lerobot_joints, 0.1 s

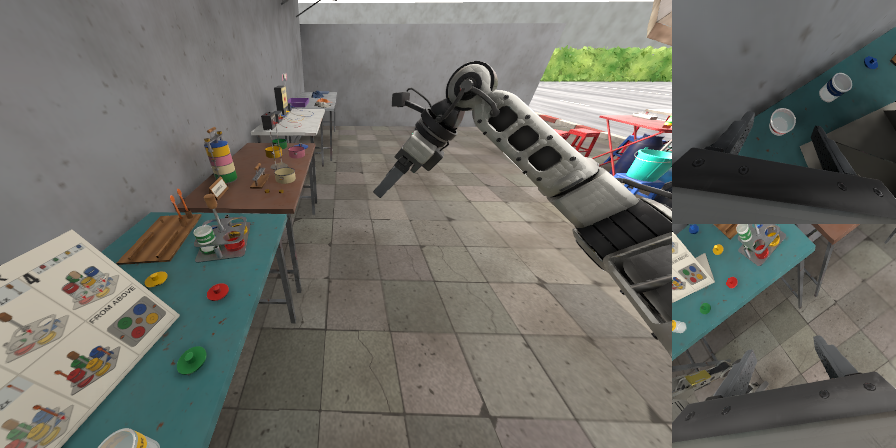R joints 72 48 -44 92 -94 92 -13, 531 -227 344, 31 41 -86, 77 -64 -2, 80. L joints -11 47 72 76 -131 83 -32, 244 756 185, 56 29 -77, 47 -88 1, 80. Torso joints 472. Base. Camera 125 -20 560, 78 -18 -60, -23 -97 0
{"right_j1.pos": 72.0, "right_j2.pos": 48.4, "right_j3.pos": -44.0, "right_j4.pos": 91.7, "right_j5.pos": -94.0, "right_j6.pos": 92.3, "right_j7.pos": -12.8, "right_grip.pos": 73, "left_j1.pos": -11.1, "left_j2.pos": 46.5, "left_j3.pos": 72.0, "left_j4.pos": 76.1, "left_j5.pos": -130.9, "left_j6.pos": 83.4, "left_j7.pos": -31.6, "left_grip.pos": 73, "t1.pos": 472.2, "forward.pos": 0.0, "left.pos": 0.0, "turn_left.pos": 0.0}

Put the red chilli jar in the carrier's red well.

{"right_j1.pos": 72.0, "right_j2.pos": 48.3, "right_j3.pos": -44.1, "right_j4.pos": 91.6, "right_j5.pos": -94.0, "right_j6.pos": 92.3, "right_j7.pos": -12.8, "right_grip.pos": 73, "left_j1.pos": -11.1, "left_j2.pos": 47.5, "left_j3.pos": 68.6, "left_j4.pos": 72.9, "left_j5.pos": -131.7, "left_j6.pos": 82.5, "left_j7.pos": -31.7, "left_grip.pos": 73, "t1.pos": 472.1, "forward.pos": 0.0, "left.pos": -0.1, "turn_left.pos": 0.0}
